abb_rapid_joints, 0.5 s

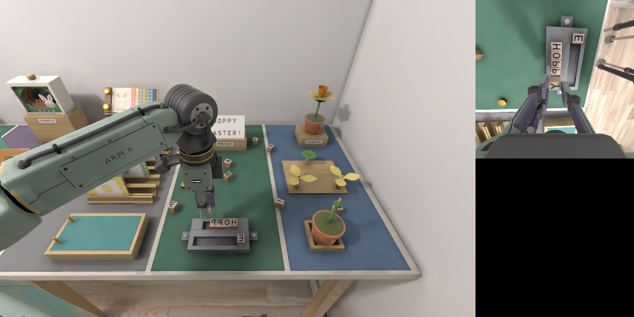R joints -88 103 72 127 -114 -98 38, 543 127 87, -7 -2 -100, -98 -16 7, 22. Torso joints 597. Base. Camera 239 11 513, 75 10 -66, 13 -99 0
MoveAbsJ [-87.5,102.5,72.4,127.0,-113.9,-98.3,37.7], vmax, fine, tool0;
g_MoveTo 21.7;
Set_torso [597.1];
Set_base [0.0,0.0,0.0];

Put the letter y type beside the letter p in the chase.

MoveAbsJ [-88.7,100.6,74.2,128.2,-111.4,-98.0,40.4], vmax, fine, tool0;
g_MoveTo 16.9;
Set_base [-0.1,0.0,0.0];
